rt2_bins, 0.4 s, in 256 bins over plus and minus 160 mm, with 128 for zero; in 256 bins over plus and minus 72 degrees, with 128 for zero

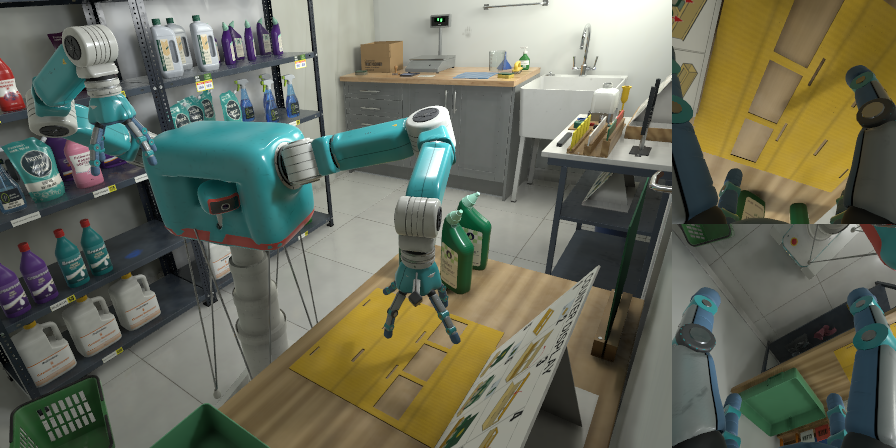R 353 34 424, 0 0 -100, 0 100 0, 126, tips 0 -73 123, 72 0 123, 0 72 123, -72 0 123. L 292 623 121, 0 -1 -100, 84 -54 0, 126, tips 0 71 123, 96 0 108, 0 -70 123, -93 0 112. Base. Camera 950 799 666, -80 -40 -44, -41 91 -8

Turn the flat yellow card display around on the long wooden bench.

0 128 128 128 128 128 128 0 128 128 128 128 128 128 128 128 128 128 128 128 120 135 72 128 128 137 0 128 128 128 128 128 128 128 128 128 128 128 128 128 128 128
